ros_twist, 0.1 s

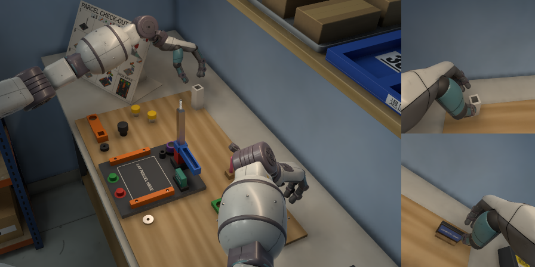R 864 -74 121, 8 0 -100, 100 1 8, 27, tips 22 34 153, 30 81 154, 6 82 154. L 885 557 148, 12 -49 -86, -98 -18 -3, 49, tips 21 -23 153, 30 -93 155, 6 -93 155. Base. Camera 268 -699 1057, 35 67 -65, 90 -44 3

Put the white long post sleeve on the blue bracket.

right_twist: {linear: {x: 0.000, y: 0.000, z: 0.000}, angular: {x: 0.00, y: 0.00, z: 0.00}}
right_gripper: {position: 0.027}
right_thumb: {thumb_x: 0.000, thumb_y: 0.000, thumb_z: 0.000}
right_index: {index_x: 0.000, index_y: 0.000, index_z: 0.000}
right_middle: {middle_x: 0.000, middle_y: 0.000, middle_z: 0.000}
left_twist: {linear: {x: 0.014, y: 0.028, z: -0.008}, angular: {x: 0.00, y: 0.00, z: 0.00}}
left_gripper: {position: 0.049}
left_thumb: {thumb_x: 0.000, thumb_y: 0.000, thumb_z: 0.000}
left_index: {index_x: 0.000, index_y: 0.000, index_z: 0.000}
left_middle: {middle_x: 0.000, middle_y: 0.000, middle_z: 0.000}
cmd_vel: {linear: {x: 0.000, y: 0.000}, angular: {z: 0.00}}
